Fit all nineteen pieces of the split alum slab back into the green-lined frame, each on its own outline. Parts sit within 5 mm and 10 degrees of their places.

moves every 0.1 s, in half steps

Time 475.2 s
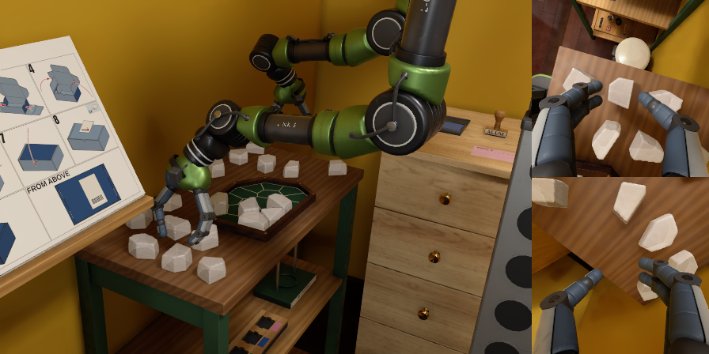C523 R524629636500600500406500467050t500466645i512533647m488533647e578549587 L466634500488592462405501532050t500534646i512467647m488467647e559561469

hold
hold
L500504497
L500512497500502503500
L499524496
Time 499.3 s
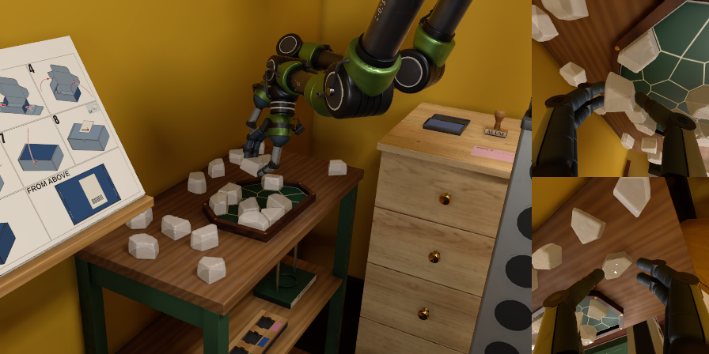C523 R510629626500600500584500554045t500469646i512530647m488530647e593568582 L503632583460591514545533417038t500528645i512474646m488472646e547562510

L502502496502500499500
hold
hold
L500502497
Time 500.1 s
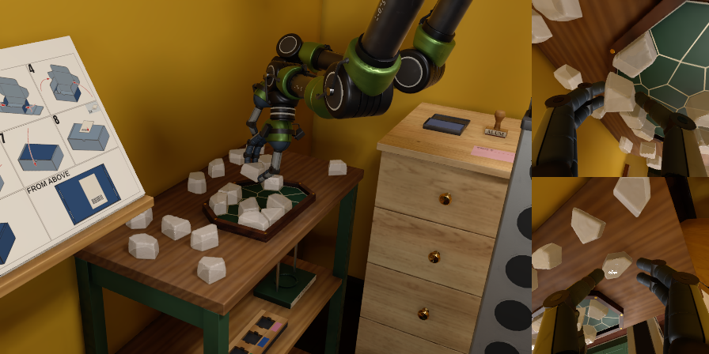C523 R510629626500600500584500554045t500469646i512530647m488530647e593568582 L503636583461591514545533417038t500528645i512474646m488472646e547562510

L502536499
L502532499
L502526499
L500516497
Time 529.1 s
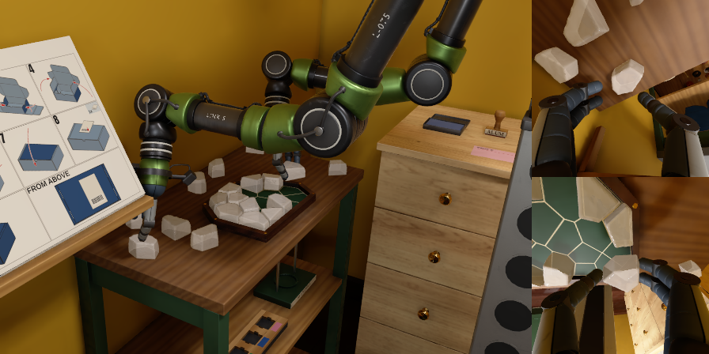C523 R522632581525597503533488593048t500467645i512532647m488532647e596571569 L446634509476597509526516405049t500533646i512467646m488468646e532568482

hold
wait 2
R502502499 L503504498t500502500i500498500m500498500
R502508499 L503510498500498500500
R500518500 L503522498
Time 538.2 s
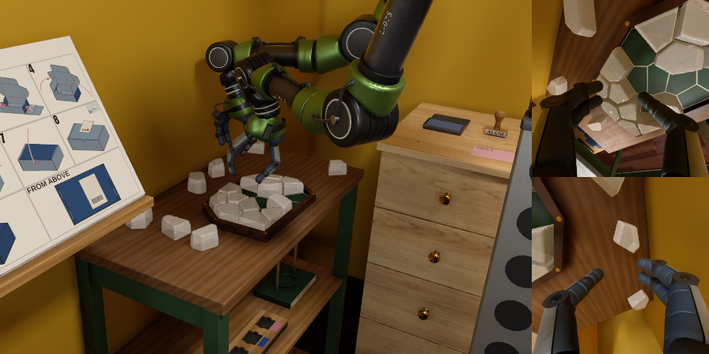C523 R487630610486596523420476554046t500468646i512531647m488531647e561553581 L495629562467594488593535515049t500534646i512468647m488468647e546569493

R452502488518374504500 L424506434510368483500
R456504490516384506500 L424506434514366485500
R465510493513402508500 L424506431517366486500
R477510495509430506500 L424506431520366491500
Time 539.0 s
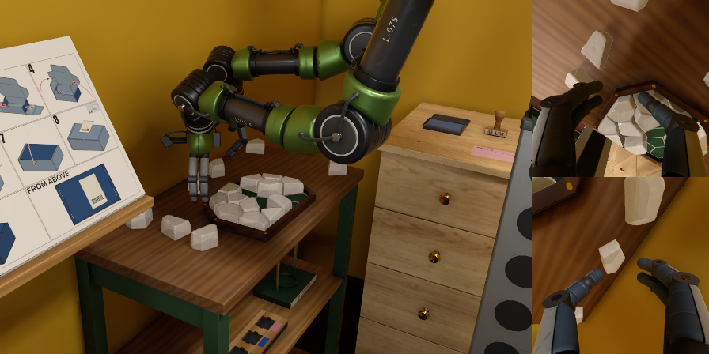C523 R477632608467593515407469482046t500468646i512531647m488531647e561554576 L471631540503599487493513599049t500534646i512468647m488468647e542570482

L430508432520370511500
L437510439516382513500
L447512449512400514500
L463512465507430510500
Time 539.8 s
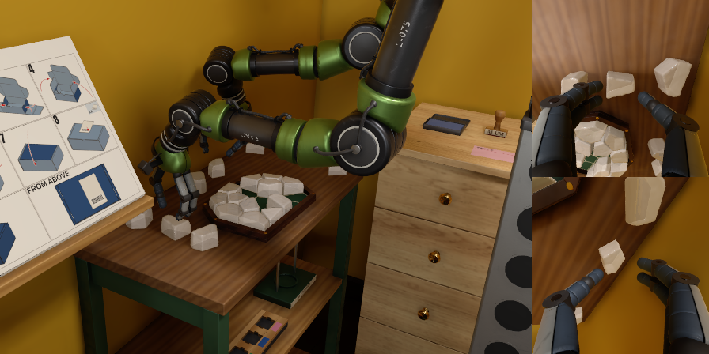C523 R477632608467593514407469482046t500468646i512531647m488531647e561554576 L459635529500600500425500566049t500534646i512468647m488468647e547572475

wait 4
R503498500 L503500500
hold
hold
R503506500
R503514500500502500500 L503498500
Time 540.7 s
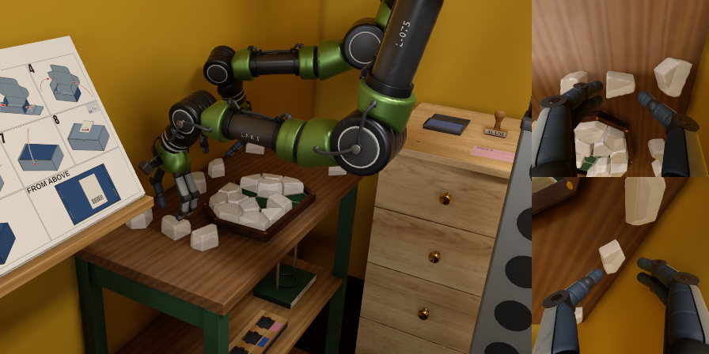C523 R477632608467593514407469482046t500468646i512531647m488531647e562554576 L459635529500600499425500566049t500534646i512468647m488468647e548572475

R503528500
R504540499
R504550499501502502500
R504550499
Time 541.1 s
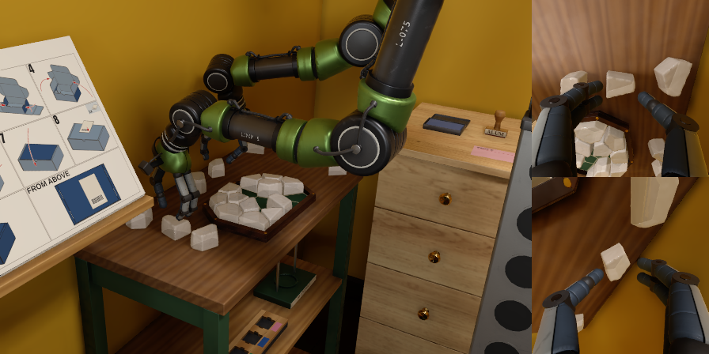C523 R478638608467593515406469483046t500468646i512531647m488531647e559552577 L459635529500600499425500566049t500534646i512468647m488468647e548572475

R503542498
R503530498
hold
R503506500
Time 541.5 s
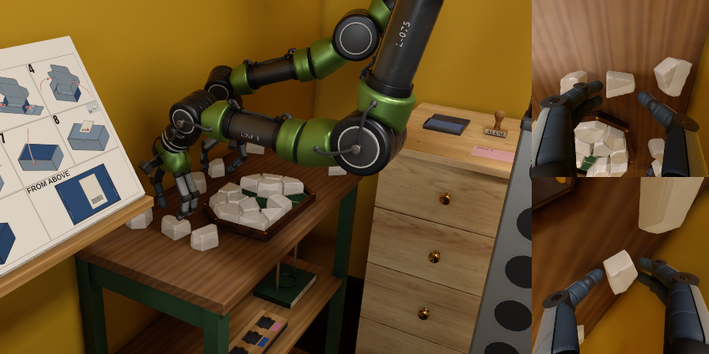C523 R477644608466593515406469483046t500468646i512531647m488531647e556550578 L459635529500600499425500566049t500534646i512468647m488468647e548572475

hold
hold
Rt500499500
hold
Rt500505500i500494500m500494500
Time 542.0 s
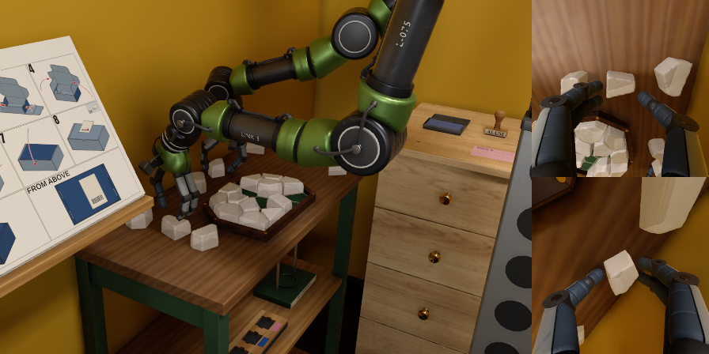C523 R478644608466593515406469483046t500468645i512531647m488531647e556549578 L459635529500600499425500566049t500534646i512468647m488468647e548572475

hold
R502502499i500494500m500494500
Rt500505500i500494500m500494500
Rt500501500i500498500m500498500
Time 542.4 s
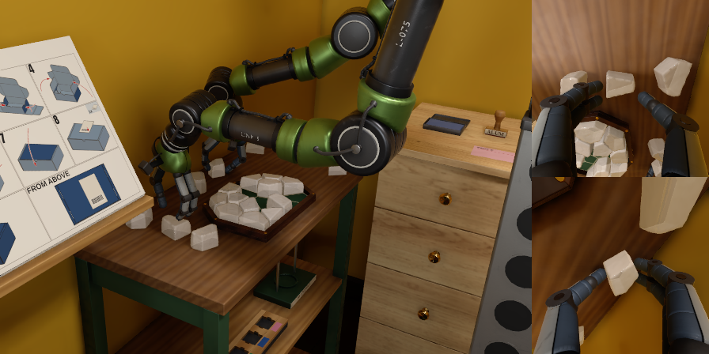C523 R477645608466593515406469483036t500472646i512526647m488526647e555549578 L459635529500600499425500566049t500534646i512468647m488468647e548572475

Rt500505499i500496499m500496499
Rt500508498i500494498m500494498
Rt500510497i500492497m500492497
R503494500
R503484500t500510497i500491498m500492498
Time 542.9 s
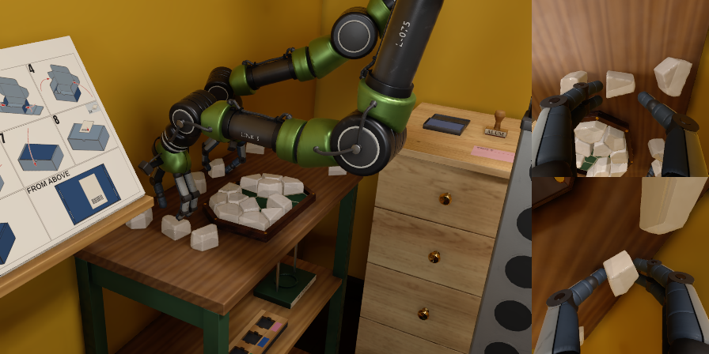C523 R477645608466593515406469483034t500474645i512525646m488524646e555549578 L459635529500600499425500566049t500534646i512468647m488468647e548572475

R503466500
R504446499
R507432495500508500500
R512424489500522500500
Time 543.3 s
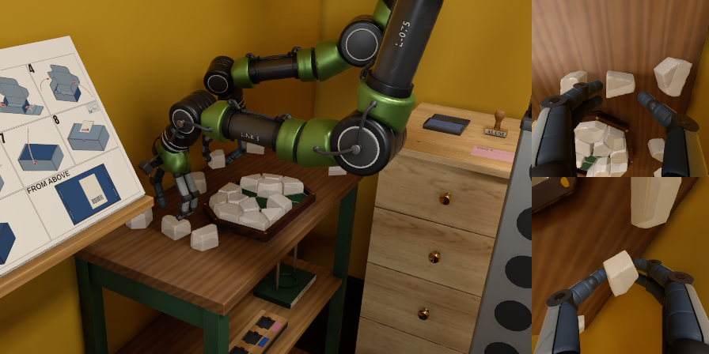C523 R478637608467593516406469485034t500474645i512525647m488524647e560553577 L459635529500600499425500566049t500534646i512468647m488468647e548572475

R519432479498546501500
R530450466498572501500
R539468455498598501500
R547484449500616500500
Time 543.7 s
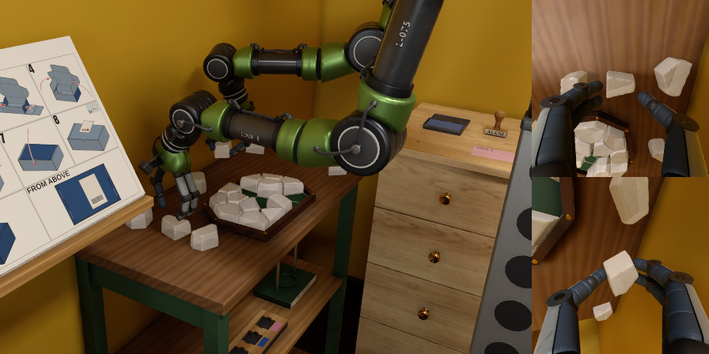C523 R482629603474593527408468523034t500474645i512525647m488524647e563556574 L459635529500600499425500566049t500534646i512468647m488468647e548572475

R551492444500626500500
R553496443500630500500
R555496443500632500500
R558498444499634498500
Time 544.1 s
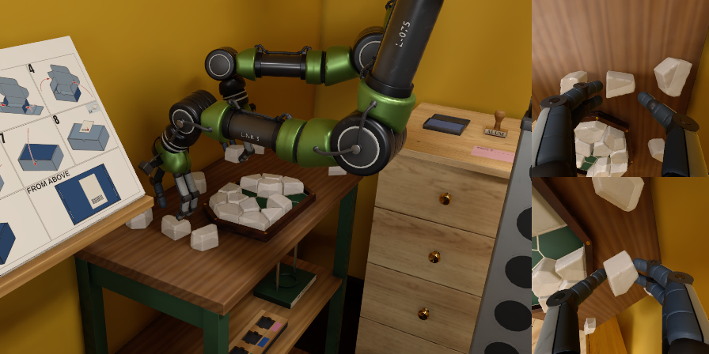C523 R491629594498593538445467577034t500474645i512525647m488524647e566558572 L459635529500600499425500566049t500534646i512468647m488468647e548572475

R558498444499634498500
R558498444497634500500
R558498444497634500500
R561496444497634500500
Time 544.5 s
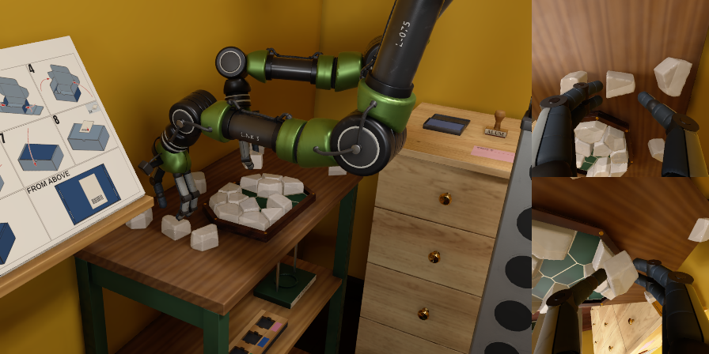C523 R500628585524593529511468594034t500474645i512525647m488524647e572562571 L459635529500600499425500566049t500534646i512468647m488468647e548572475

R561496444497634500500
R561498444497634500500
R559498445500632500500
R559502445500628500500
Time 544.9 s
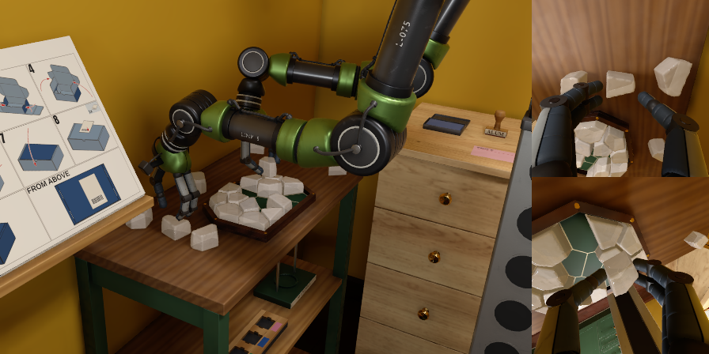C523 R510628576537593505571468563034t500474645i512525647m488524647e585568569 L459635529500600499425500566049t500534646i512468647m488468647e547572475

R554506452500614500500
R544514462498592501500
R530518474498564501500
R517520483498538501500
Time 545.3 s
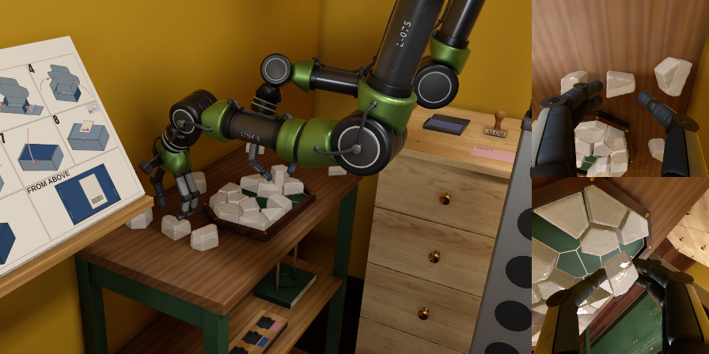C523 R516631570534593486593469522034t500474645i512525647m488524647e598572566 L459635529500600499425500566049t500534646i512468647m488468647e547572475

R509516491
R505510497
hold
hold
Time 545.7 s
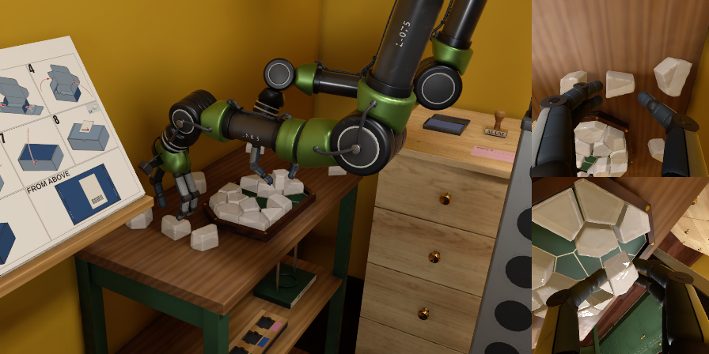C523 R517632569533593484594469517034t500474645i512525647m488524647e600572566 L459635529500600499425500566049t500534646i512468647m488468647e547572475

hold
hold
R502502499 L502506499t500503500i500497500m500497500
R502508499 L502514499
R502520499500502500500 L502526499i500497500
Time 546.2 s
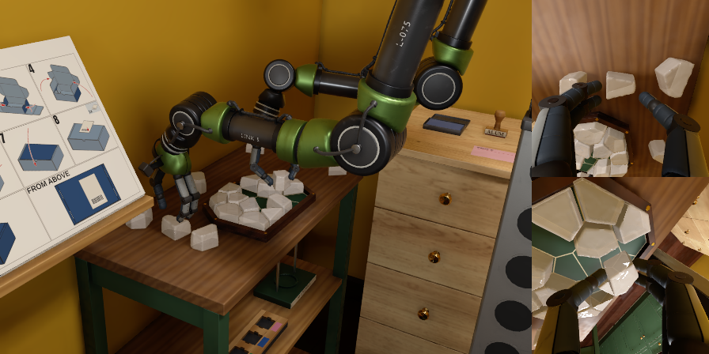C523 R517633569533593485594469517034t500474645i512525647m488524647e600572566 L459636529500600499425501566053t500536646i512466647m488466647e547572475

R502530499 L502534499503498500500
R502536499 L502536499
R502538499 L502528499
R499534498 L502518499
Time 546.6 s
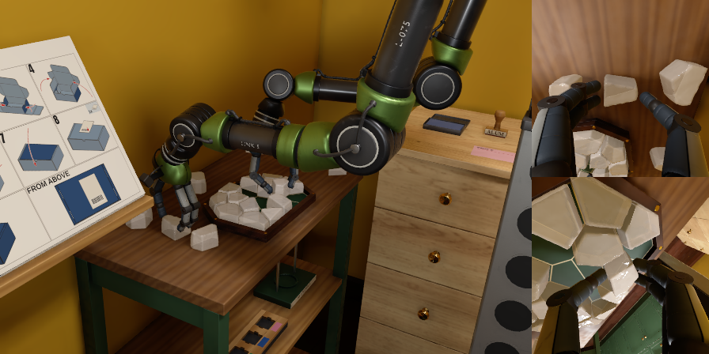C523 R517639569534593484594469516034t500474645i512525647m488524647e599572566 L459641529500600501424500565054t500536646i512465647m488465647e547572476

R500528497
R500520497
R502512499
hold
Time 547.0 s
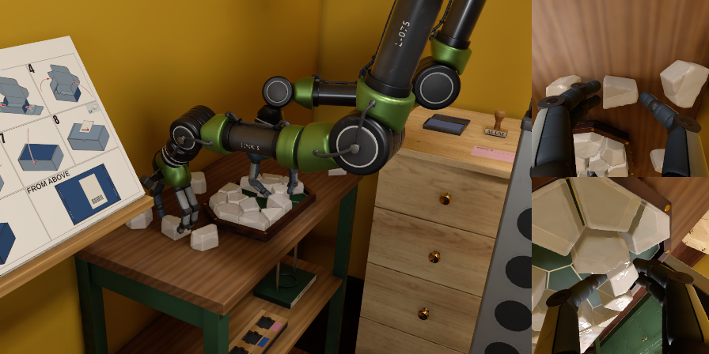C523 R516643569533593484594469516034t500474645i512525647m488524647e599572566 L459642529500600501424500565054t500536646i512465647m488465647e547572476

hold
hold
Rt500508498i500494498m500494498 Lt500495500i500504500m500504500
R502494499t500503500i500498500m500498500 L502498499498500501500i500505500m500505500
R502486499t500499500i500501500m500501500 Lt500495500i500505500m500505500
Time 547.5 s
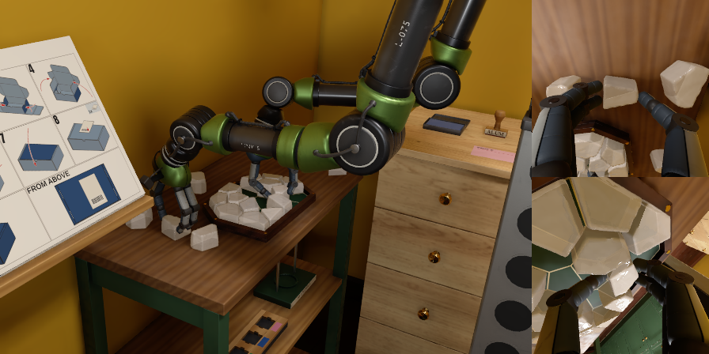C523 R516642569533593484594469516035t500473645i512525647m488525647e599572566 L459642529500600500424500565047t500533646i512468647m488468647e547572476

R503472500t500498500i500502500m500502500 Lt500494500i500505500m500505500
R504454502t500497500i500503500m500503500 Lt500497500i500505500m500505500
R509438509t500496500i500504500m500505500 Li500501500m500501500
R525434524500496503500t500493500i500508500m500508500 L503496500t500495498i500504499m500504499
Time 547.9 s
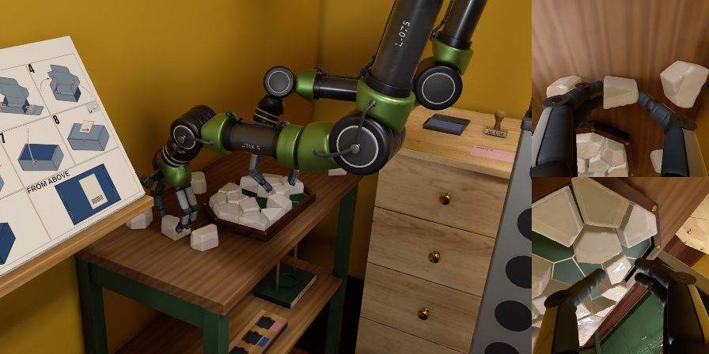C523 R517635569533593484594469516042t500470645i512529647m488528647e600572566 L459642529500600500424500565045t500532646i512470647m488470647e547572476

R545442546499494508500m500507500 L503494500t500490497i500506498m500506498
R573462578498488514500 L503486500t500489497i500508498m500508498
R597482605497486520500t500498500 L503474500
R612496624495482523500 L504452499500502500500i500509498m500509498
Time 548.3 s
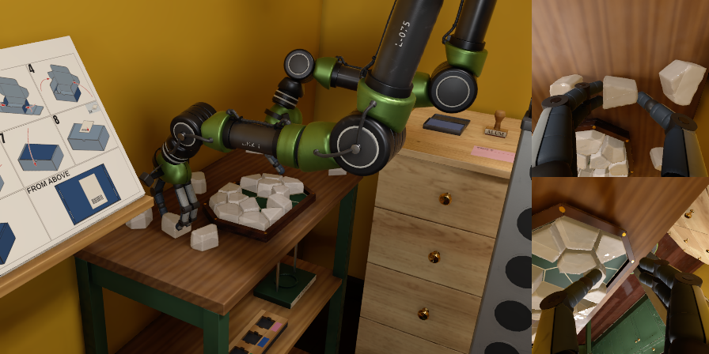C523 R528630582526595485595477522052t500465645i512534647m488534647e609574565 L459640529500600500424500565043t500530645i512470647m488470647e547572475

R621504632493482525500 L510434503
R622508634493480525500 L525424511498508497500
R619510633495482523500 L549428524494516495500
R607514620495482521500 L583444541490530490500
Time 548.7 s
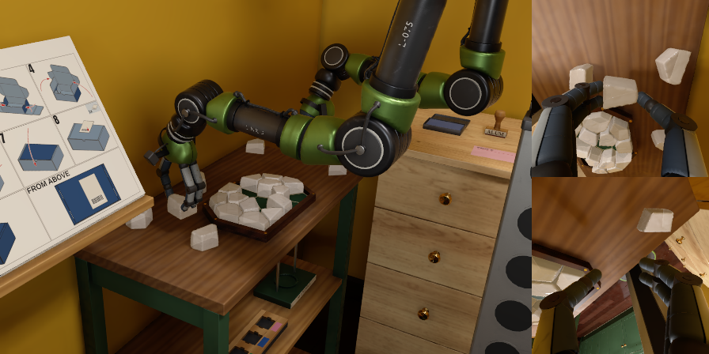C523 R546631603515597483594492532052t500465645i512534647m488534647e619574561 L464629531501600498428502569043t500530645i512470647m488470647e549573475

R592516602496486518500 L617462557486540488500
R567516573496488512500 L643478570484550487500
R542514546 L657486575481554487500
R522510524500496503500 L660494577481556487500
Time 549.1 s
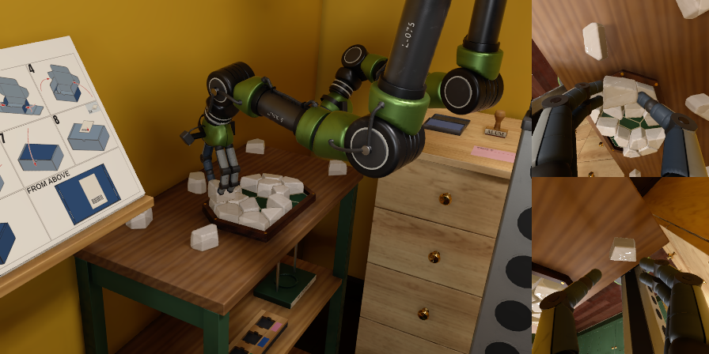C523 R557633615509598481592499538052t500465645i512534647m488534647e618574562 L485625542506599488449513585043t500530645i512470646m488470647e554573475

L654498572482552488500
L632508561484544492500
L602514547488534494500
L565520530492522496500
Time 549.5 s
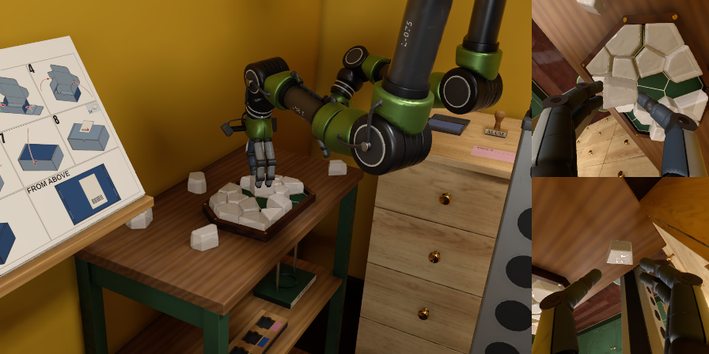C523 R557634616509598481592499539052t500465645i512534647m488534647e618574562 L506626552506597478471523593043t500530645i512470646m488470647e556573476

L536518516
L515514504
L506506501
hold
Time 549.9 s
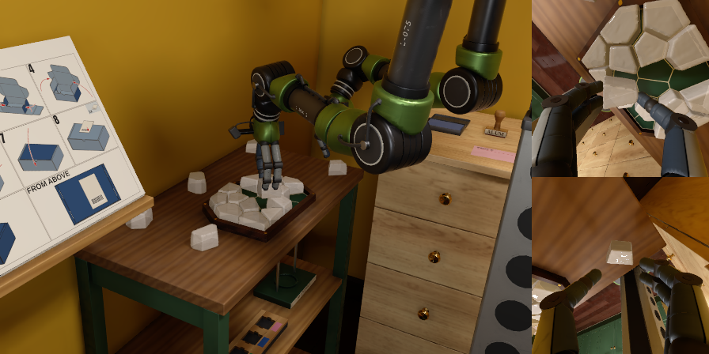C523 R557634616509598481592499539052t500465645i512534647m488534647e618574562 L508629553506597476474524594043t500530645i512470646m488470647e556573477

hold
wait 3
R500498497 L499498496
hold
hold
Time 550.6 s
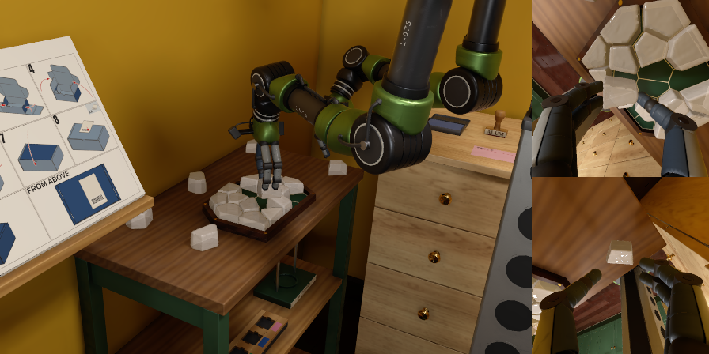C523 R557634616509598481592499539052t500465645i512534647m488534647e618574562 L508629553506597476474524594043t500530645i512470646m488470647e556573477

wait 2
R500504497 L502504499500502500500
R500510497 L499510498
R500522497500500503500 L499520498
R500532497 L499528498
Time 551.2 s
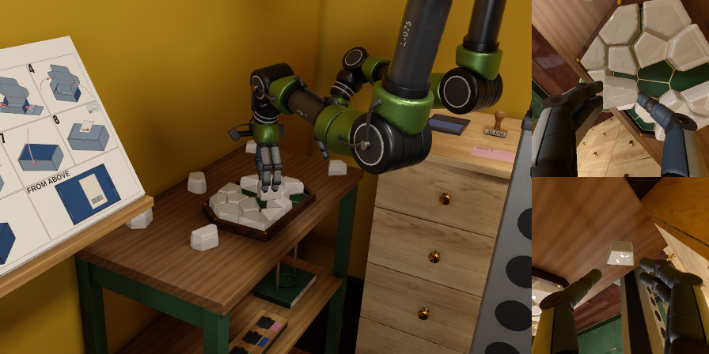C523 R557635616508598481592500539052t500465645i512534647m488534647e618574562 L508630553506597476475524594043t500530645i512470646m488470647e556573477

R502538499 L500536497
R502538499 L500540497
R502532499 L500536497
R502522499 L502528499
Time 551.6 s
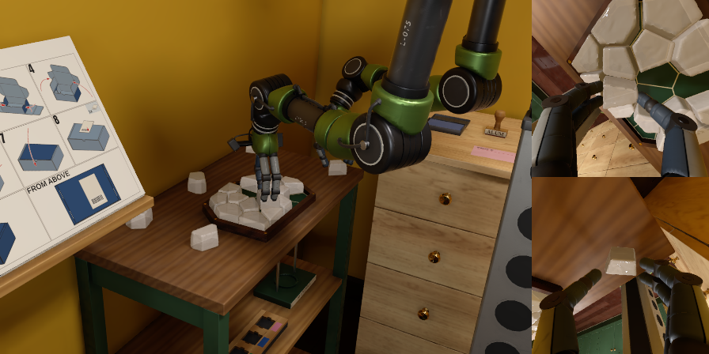C523 R557641616508598481592501539052t500465645i512534647m488534647e617574563 L508636553506597476475525594043t500530645i512470646m488470647e556573477

R502512499 L502518499
L502510499
hold
hold
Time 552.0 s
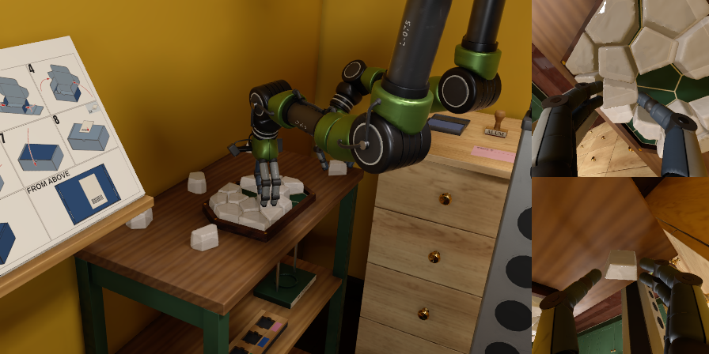C523 R557643616507598481592501539052t500465645i512534647m488534647e617574563 L508639553506597476475524594043t500530645i512470646m488470647e556573477

hold
R500498497500502500500t500504500i500495500m500496500 L500500497499500498500t500493499i500507499m500506499
Rt500505500m500495500 L502500496496500498500t500498500i500502500m500502500
Ri500495500m500495500 L503498493493500497500t500501500i500499500m500499500
Rt500505500i500494500m500495500 L503496490490500497500t500502500i500498500m500498500
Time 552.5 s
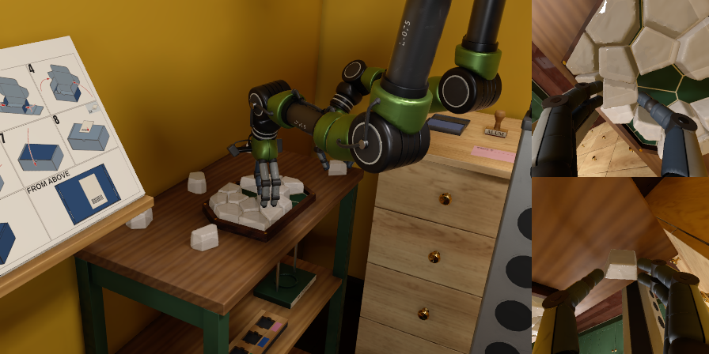C523 R557643616507598481593501538045t500468645i512531647m488531647e617574563 L508639553507597475475526593044t500531646i512469647m488470647e556573478

Rt500501500i500494500m500499500 L503494490490500497500t500502500i500497500m500497500
Rt500501500i500498500m500498500 L503490493492500499500t500502500
Rt500505499i500497499m500496499 L501478494i500499500
R502494499t500510497i500495498m500493498 L497464495
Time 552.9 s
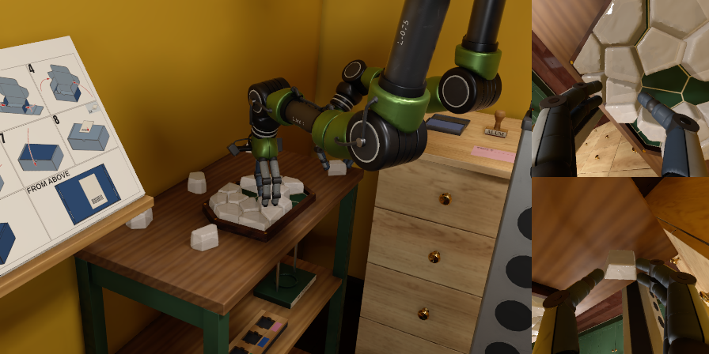C523 R557643616507598481593501538044t500469646i512529647m488530647e617574563 L508638551508595470476531592049t500533646i512467647m488467647e555573479

R502484499t500511497i500493498m500492498 L484454482503494500500
R500470497t500511497i500492498m500492498 L466452463506488501500
R499448496m500491498 L440464432508478501500t500501500
R494430487500496500500t500509498 L414480407511470505500
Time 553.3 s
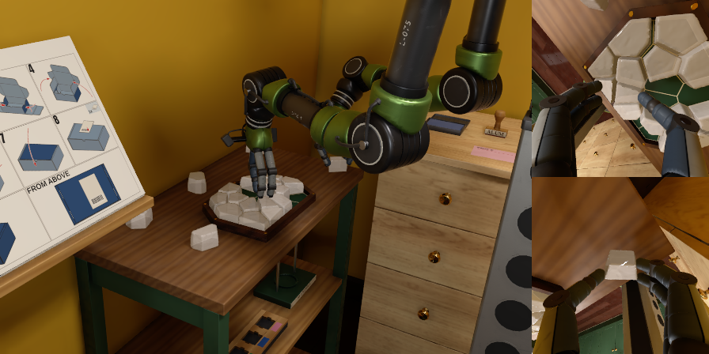C523 R557640616507598481593501538041t500471645i512528647m488529647e618574562 L504631547509596473471528591049t500534646i512467647m488467647e556573476

R481422467500486503500 L395496383513464505500
R466428438499474508500 L385506373515462507500
R446446403495456513500 L393512380513464508500
R428466372491442519500 L406516395511468509500
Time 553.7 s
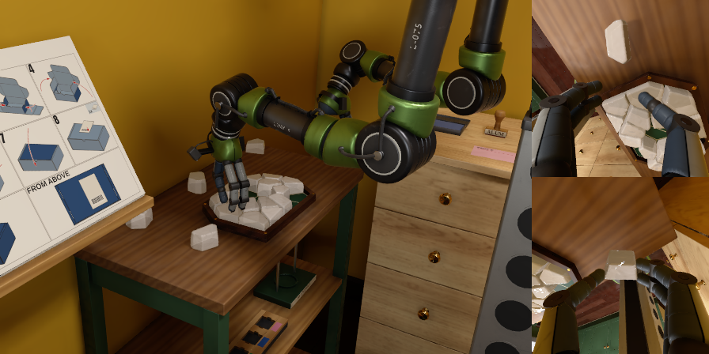C523 R552628608506598481588504548041t500471645i512528647m488529647e619574560 L487631529511598483452521585050t500534646i512467647m488467647e557574471

R416480351489432523500 L434516424507476507500
R409488341485426523500 L458514451503484505500
R408494340482426523500 L480510475502492503500
R410498346481428521500 L490504490
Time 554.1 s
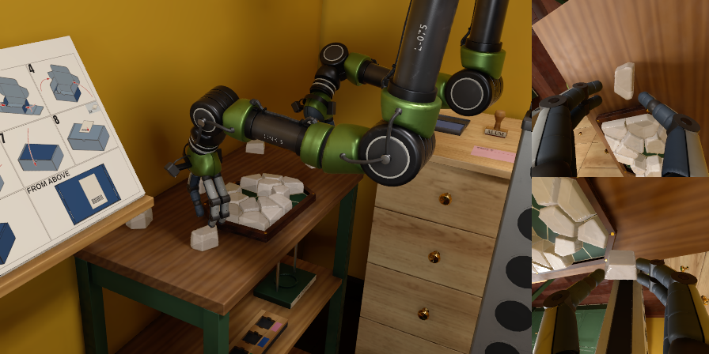C523 R538626584503597477562516577041t500471645i512528647m488529647e619574562 L478633519510599487442516580050t500534646i512467647m488467647e558574470

R425506367483438517500
R442512394485452513500
R463516431489470508500
R481518462493484505500
